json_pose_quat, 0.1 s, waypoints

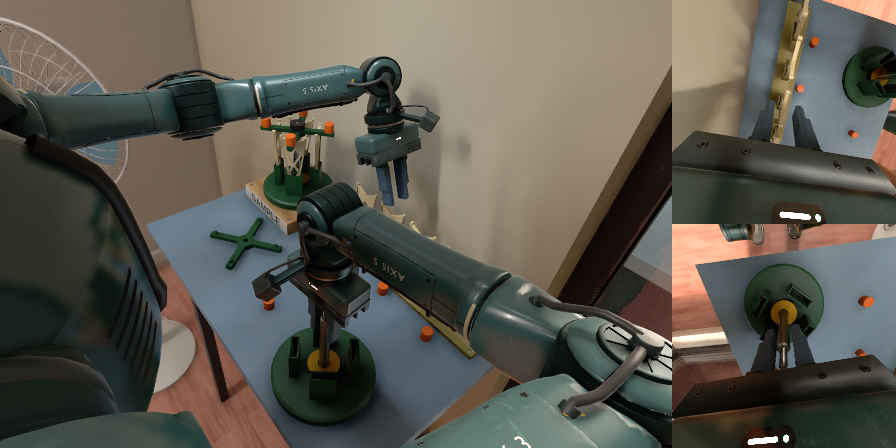R 357 10 928, -1 0 -100, -9 100 0, 22. L 610 126 987, -1 -36 -93, -100 3 0, 26. Base. Camera 120 -270 1430, 51 58 -64, 77 -63 4
{"right": {"position": [0.357, 0.010, 0.928], "rotation": [0.003, 0.045, -0.999, 0.000], "gripper": 0.022}, "left": {"position": [0.610, 0.126, 0.987], "rotation": [0.132, 0.686, -0.704, 0.129], "gripper": 0.026}, "base": [0.000, 0.000, 0.000]}

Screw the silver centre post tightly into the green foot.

{"right": {"position": [0.357, 0.010, 0.929], "rotation": [0.004, 0.327, -0.945, -0.001], "gripper": 0.023}, "left": {"position": [0.610, 0.126, 0.986], "rotation": [0.129, 0.686, -0.704, 0.129]}}
